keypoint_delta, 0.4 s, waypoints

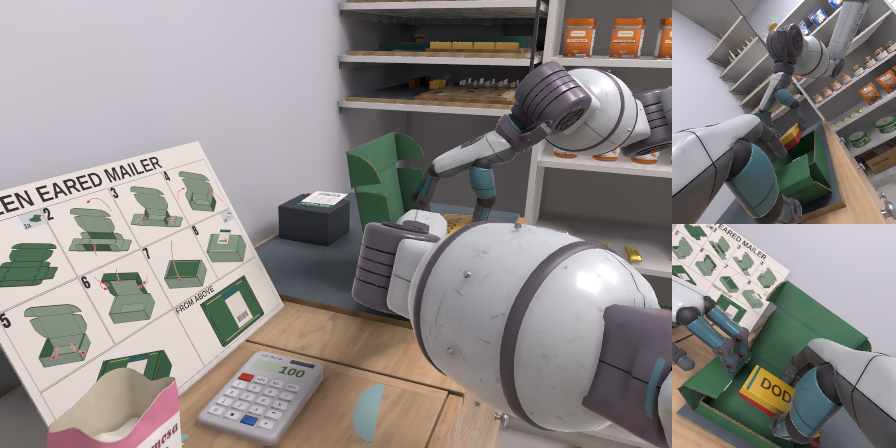R 193 295 884, -6 100 3, -91 -7 41, 46, tips 21 25 153, 30 91 154, 6 92 155. L 127 330 754, 9 79 60, -18 61 -77, 70, tips 21 -13 153, 30 -103 155, 6 -103 154. Base. Camera 422, 0 31 95, 100 -1 0

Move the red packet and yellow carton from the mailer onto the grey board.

R570506634487500505514502493t502517497i500490499m500493498 L500500500498503496500497503t500500500i500500500m500500500 B500500500
